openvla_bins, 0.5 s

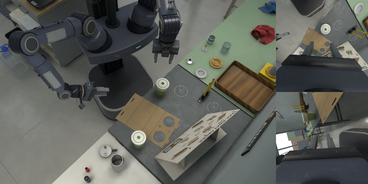R -176 -1 1319, 86 2 50, -42 59 70, 30. L 116 -147 1130, -3 51 86, 100 8 -1, 56. Base. Camera 1911, 1 -49 -87

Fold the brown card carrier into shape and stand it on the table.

197 134 184 152 192 104 70 157 130 122 89 71 120 131 128 128 128
